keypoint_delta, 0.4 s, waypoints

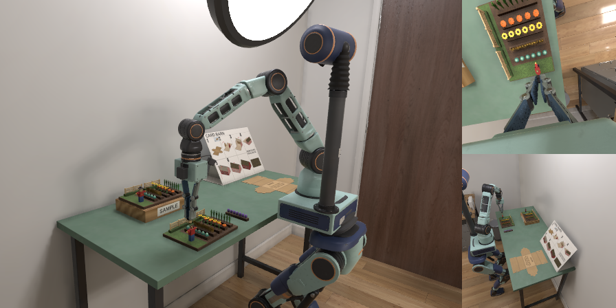R -122 436 1032, -1 100 0, 81 0 -59, 8. Base. Camera 554, 1 22 98, 100 -3 0

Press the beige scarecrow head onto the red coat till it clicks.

R504511508508500497495500506 B500500500
